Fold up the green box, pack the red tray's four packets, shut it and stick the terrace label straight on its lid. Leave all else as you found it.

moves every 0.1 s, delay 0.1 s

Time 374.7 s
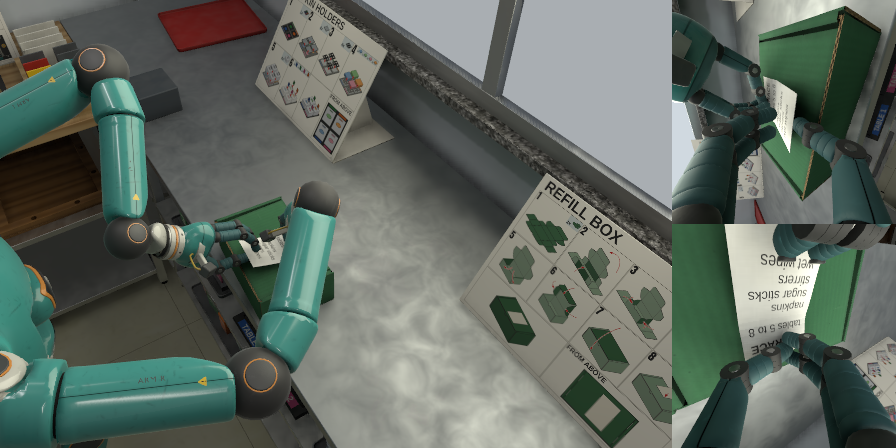C546 R480708445478586546457449575000t500501643i512506647m488506647e474673348 L458702433572558539449582472017t500518646i512484646m488484646e401631473

hold
hold
Lt500501500
hold
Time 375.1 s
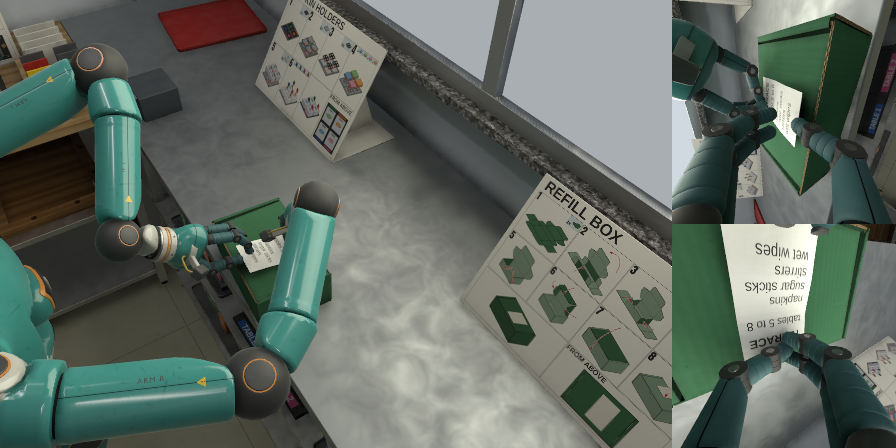C546 R480708445478586546458449575000t500501643i512506647m488506647e474673348 L456702431571558539449581472015t500516645i512484646m488484646e401630472

hold
L502502501
hold
hold
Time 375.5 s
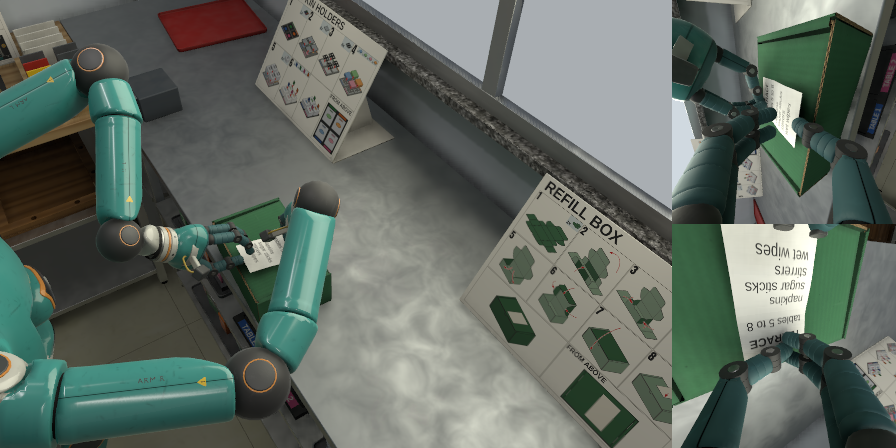C546 R480708445478586546458449575000t500501643i512506647m488506647e474673348 L456702432571558539449581472016t500517645i512484646m488484646e401631472

hold
L498498500500501501500
L494495501501502503500t500496500i500503500m500504500
L489490507502505509500t500498500i500501500m500502500
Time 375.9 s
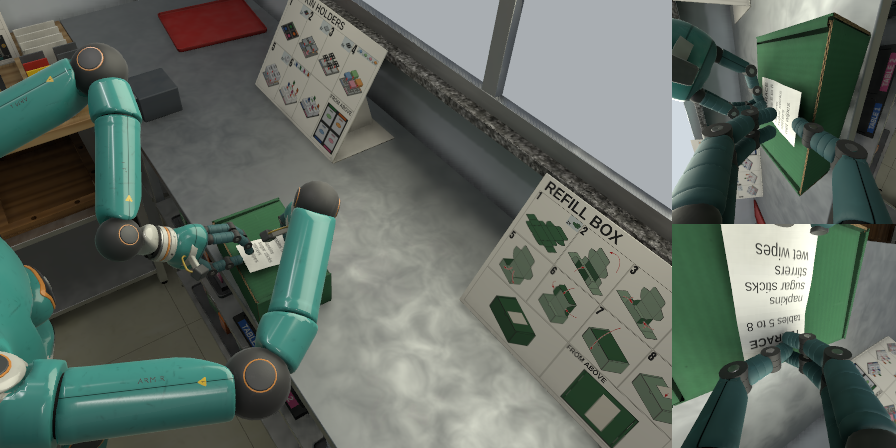C546 R480708445478586546458449575000t500501643i512506647m488506647e474673348 L455702431571559538448581473016t500517645i512484646m488484646e401630472

L486487516504509515500t500495498i500503499m500504499
L487488526504516520500t500496500i500504500m500505500
L492492530504523523500
L499498528502528520500t500498501i500503501e455484533
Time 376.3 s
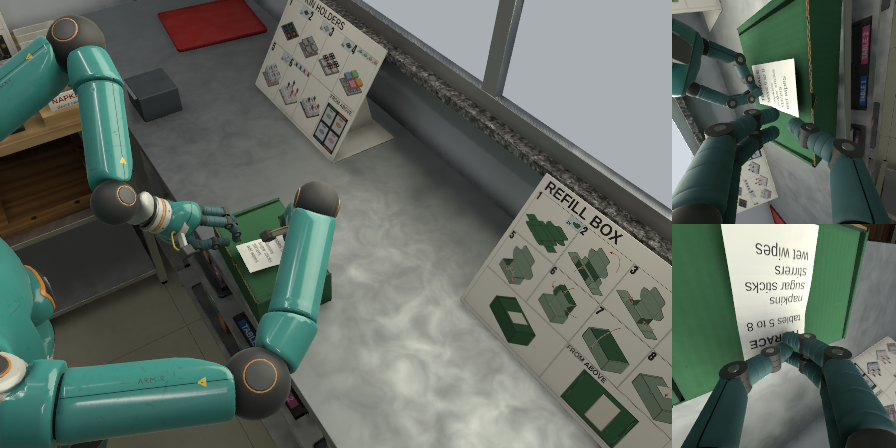C546 R480708445478586546458449575000t500501643i512506647m488506647e474673348 L450697439562573530427567489007t500512645i512487646m488489646e391622481

L506503524499531517500t500496500i500504500m500505500e461489525
L508506521498531513500t500496500i500504500m500505500e468498522
L509506518497530508500t500496500i500505500m500505500e475505519
L508507517497529506500t500496500i500504500
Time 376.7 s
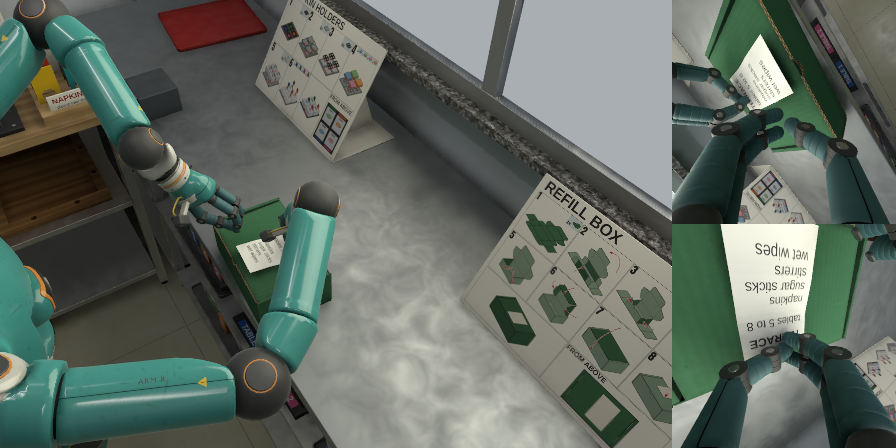C546 R480708445478586546458449575000t500501643i512506647m488506647e474673348 L451698448552586505416549524000t500508645i512492646m488494647e374618493

L508507516497528504500t500499500i500501500m500501500
L508507516496528502500t500495498i500503498m500504498
L508508516496528500500t500492496i500506497m500508497e490536519
L507511514496523499500t500490495i500507497m500509496e493539517
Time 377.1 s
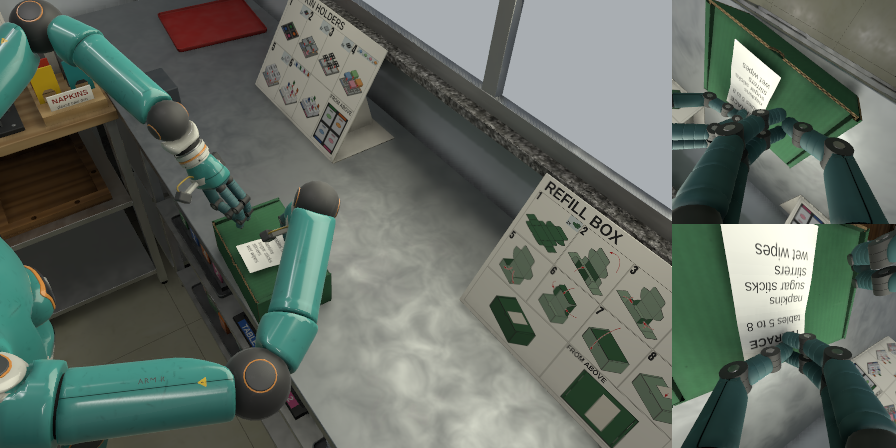C546 R480708445478586546458449575000t500501643i512506647m488506647e474673348 L454701454544587480430547553000t500506645i512495646m488496646e368624500

L504515511497517499500t500495498i500503499m500505498e499528509
L503516506498510499500t500499500i500500501m500501500
L502517502
R500509499498501497500 L501516500500501500500
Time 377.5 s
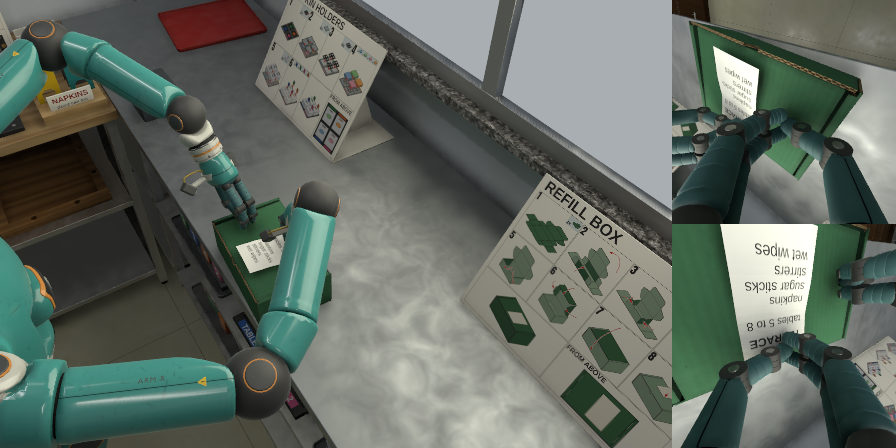C546 R481708445478586546458449575000t500501643i512506647m488506647e474673348 L456707457540586468443551565000t500504644i512495646m488497646e366636505

R498507499498502495500 L500514500t500498499i500503498m500504498
R497505499497502493500 L500513499t500496499i500507497m500508497
R496504498497502493500i500494498 Lt500500501i500504499m500506498
R495504498498502495500t500501500m500495498 L500512499t500501501m500505498
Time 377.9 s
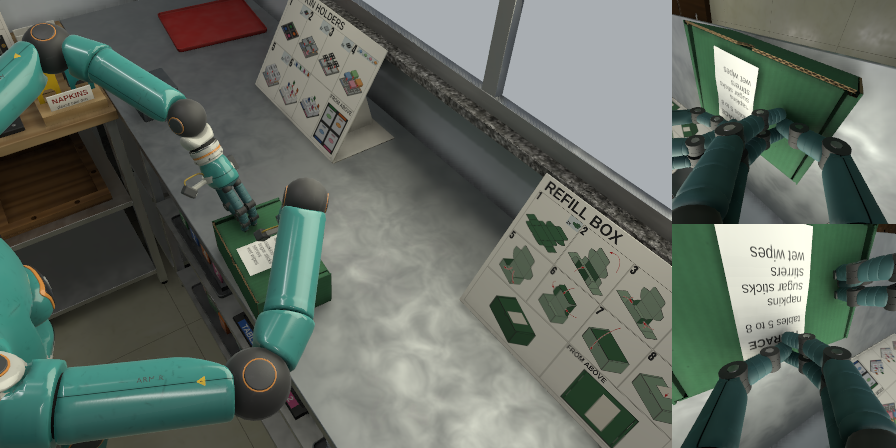C546 R480708445486588545456454577000t500500643i512505647m488505646e474672347 L456708458541585467444552565000t500500642i512494646m488495647e366638505

R494505497498501498500t500502499i500493498
R492505495t500503499m500495498
R489506493t500504498i500493497m500494497
R487506491499500501500
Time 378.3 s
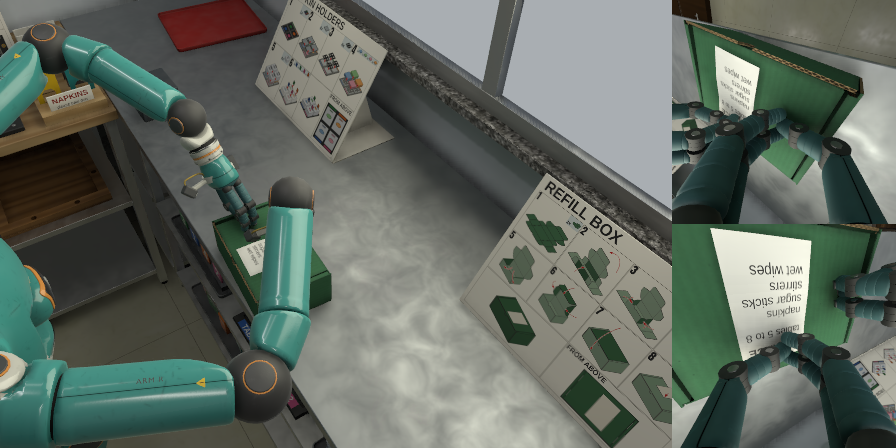C546 R477708444490589544456456578000t500499644i512505647m488505646e475671346 L456708458541585467444552565000t500501642i512494646m488495646e366638505

R486506491498499502500
R485506491t500507497i500491497m500493497
R485506491t500503499i500494498m500496498
R485505490499500501500t500501500i500495499m500497499
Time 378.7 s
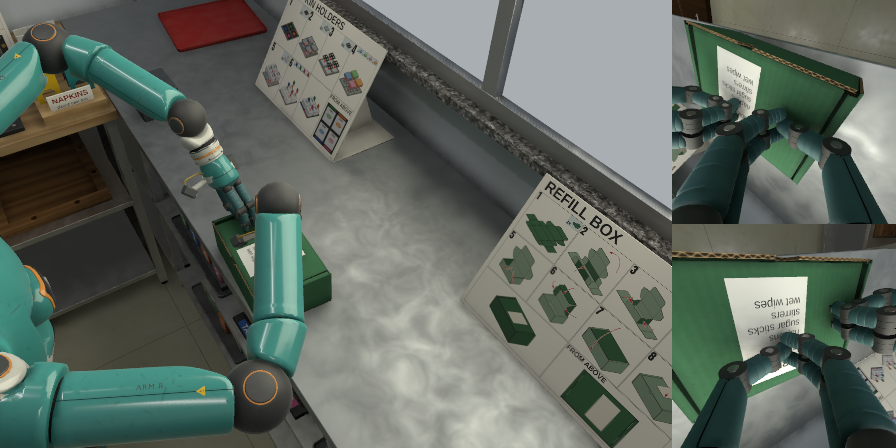C546 R471708440488589544456456578000t500500643i512505646m488504646e475672343 L456708458541585467444552565000t500501642i512494646m488495646e366638505

R485505490498500502500
R485505491498499502500
R485505491
R485505491
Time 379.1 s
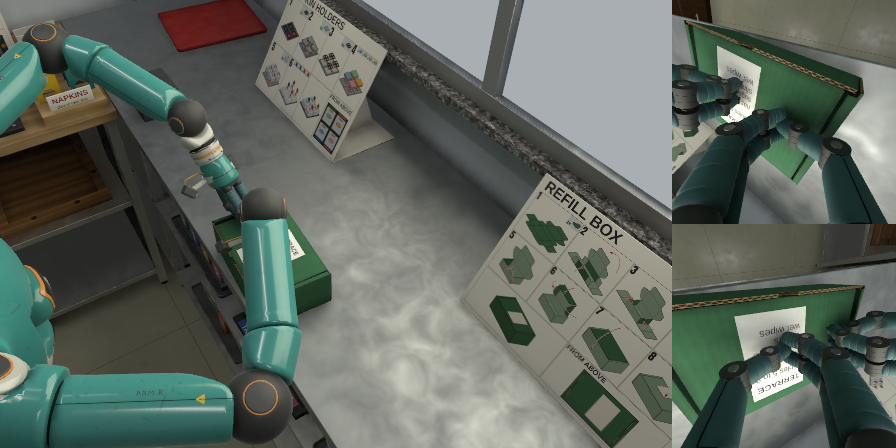C546 R464708437487589543456456578000t500499644i512505647m488505646e475673340 L456708458541585467444552565000t500501642i512494646m488495646e366638505

R486505491498499501500e501499494
R489505493
R492505495
R496501496499500501500 L500508499
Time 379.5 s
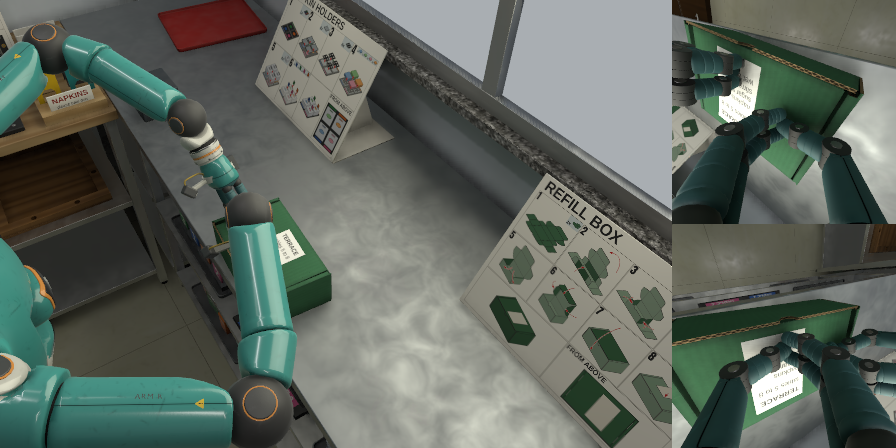C546 R459709434486590542456456579000t500500644i512505647m488505646e475673338 L456708458541585467444552565000t500501642i512494646m488495646e366638505

R499495497 L500502499
R502485495500500500500t500499500i500496498m500498499 L499490500502501501500
R504476490t500498501i500499499 L496477502502502500500
R508473477501500498500t500488501i500508499m500508500 L486467510504507498500t500501500i500500499m500502499e482485503
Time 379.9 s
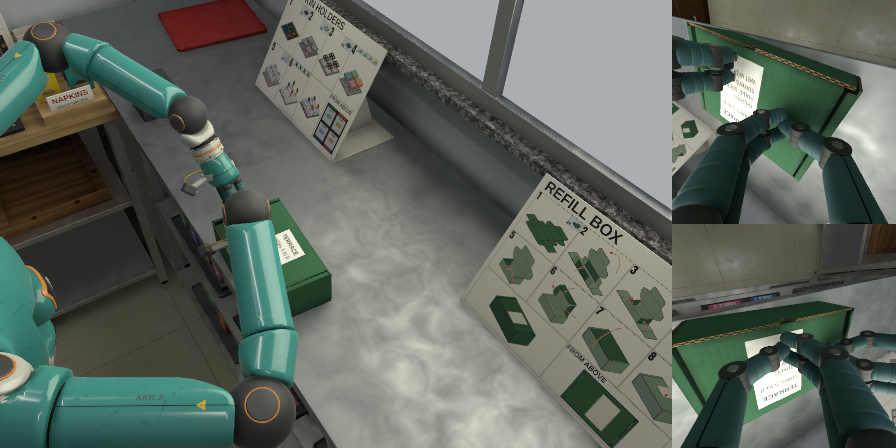C546 R459705432486590542457456579000t500498644i512504647m488505646e476672337 L456705458540586468444550566000t500503644i512495646m488496646e366637505

R513475463502501496500t500489501i500506500m500506500 L475466520506513496500t500502501m500500499e467487508
R518478453502502495500t500488501i500509500m500509500 L467467528508517494500t500512502i500491500m500490500e457491510
R520479448503501495500t500492501i500506501 L462468532509520493500t500515502i500492501m500493500e452493509
R520479447503501494500t500492500i500509500m500509500 L466474528508518494500t500512502i500490501m500489501e459493505
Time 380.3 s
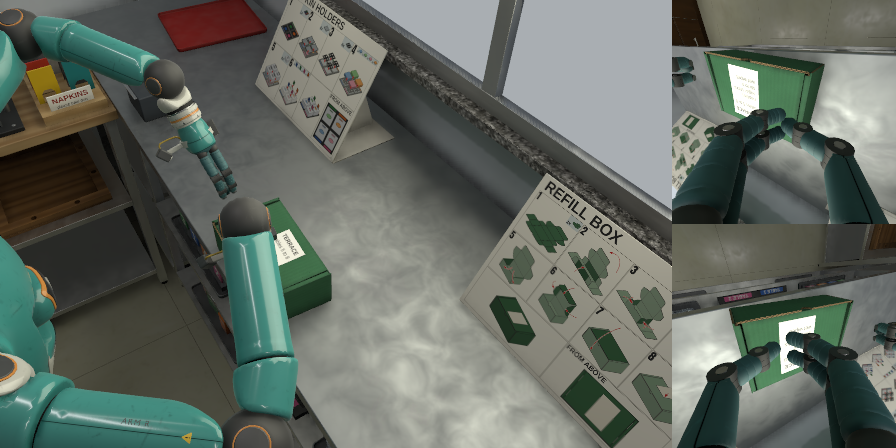C546 R465694416492589545455457578008t500486645i512511646m488512646e476665322 L444690467540586468462547580000t500509645i512492646m488493646e353632508

R519481448502501495500t500493500 L475482520506513496500t500514500i500486500m500485500e470498503
R516484458502501496500t500492500i500509500m500509501 L487490511503508498500t500518500i500480500m500479500e485500501
R512488471502501497500t500486500i500515500m500514500 Lt500517500i500481500m500481500
R507494484t500486500i500516500m500515500
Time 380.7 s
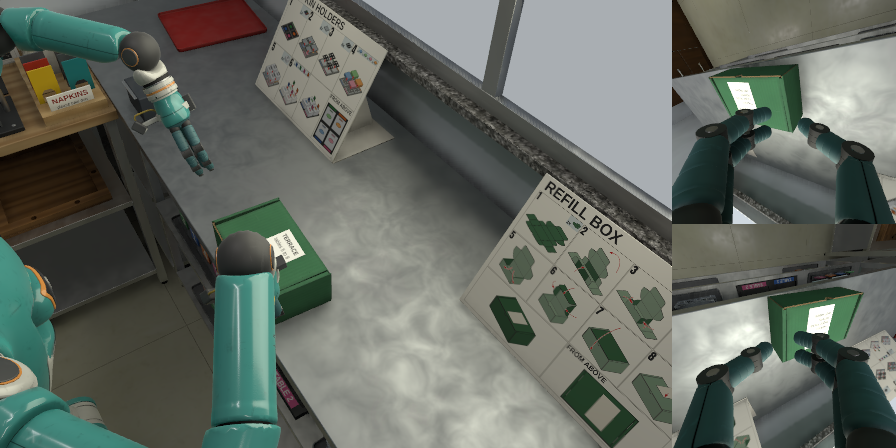C546 R472686396499587548453457577026t500477645i512520647m488521647e470656298 L435683475539586468479542588036t500528646i512475647m488475646e339630510

Ri500512500 Li500494500
L500501501
hold
R500501500
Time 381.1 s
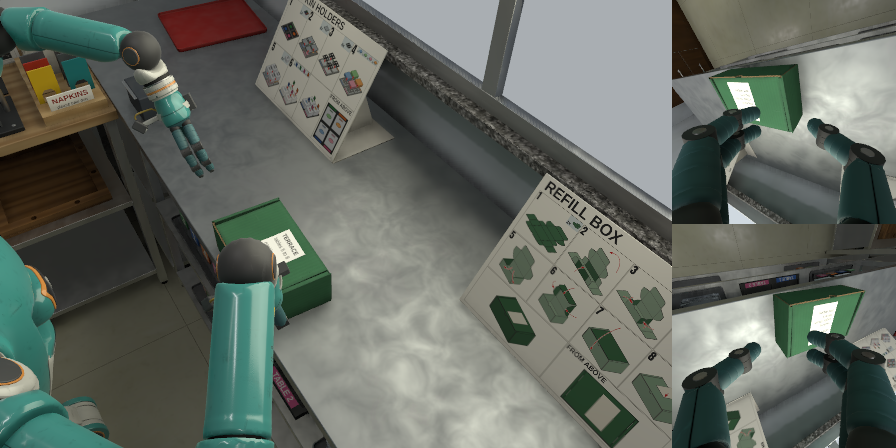C546 R473685394500587549453457577052t500465645i512534647m488534646e467654294 L435683475539586468479542588052t500535646i512466647m488466646e339630510

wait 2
R500501499 L499500499
hold
R500501500
hold
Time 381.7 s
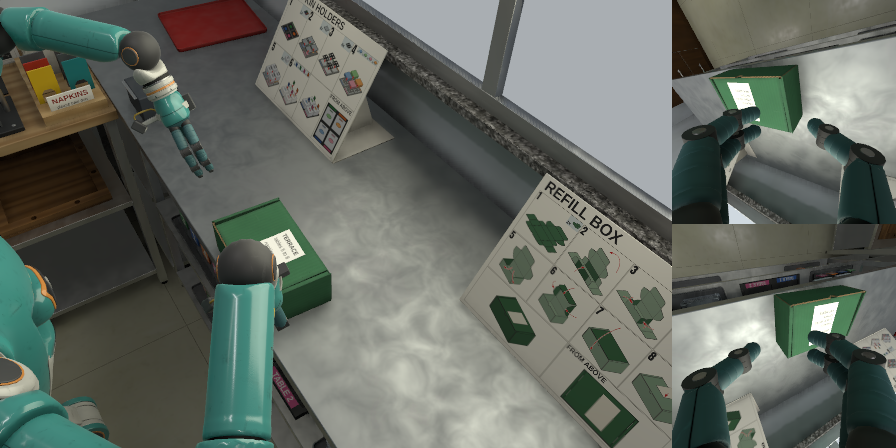C546 R473685393500587549453457577052t500465645i512534647m488534646e467654293 L435683475539586468479542588052t500535646i512466647m488466646e339630510

hold
hold
hold
hold
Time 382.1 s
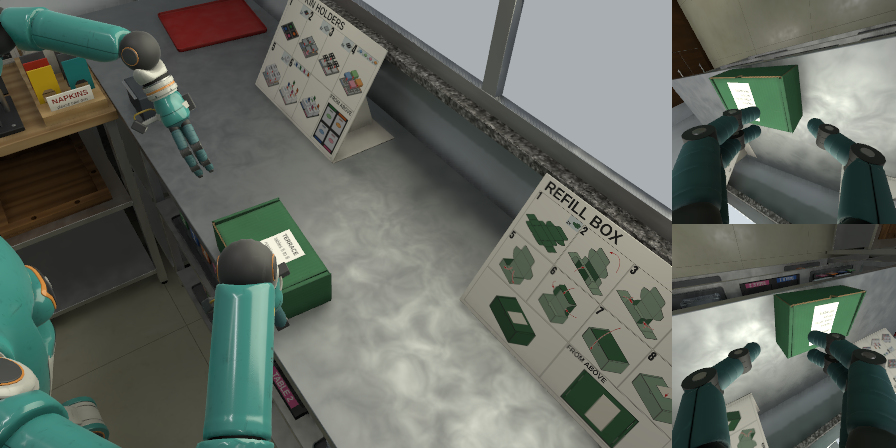C546 R473685393500587549453457577052t500465645i512534647m488534646e467654293 L435683475539586468479542588052t500535646i512466647m488466646e339630510

hold
hold
hold
hold
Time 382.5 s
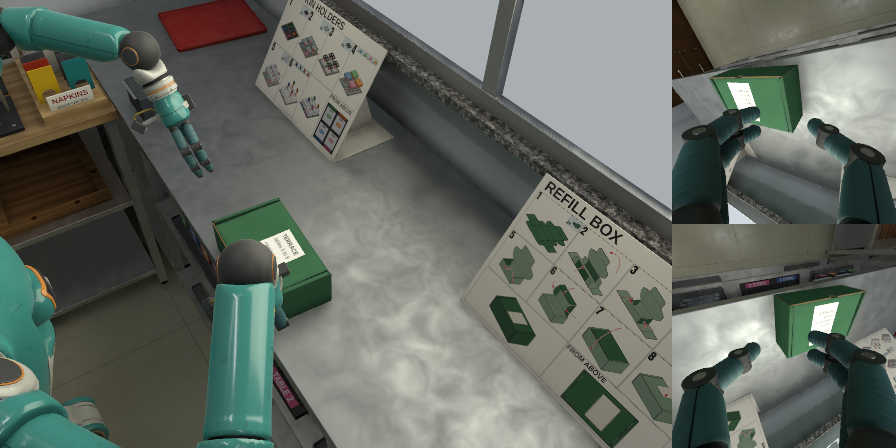C546 R473685393500587549453457577052t500465645i512534647m488534646e467654293 L435683475539586468479542588052t500535646i512466647m488466646e339630510

done
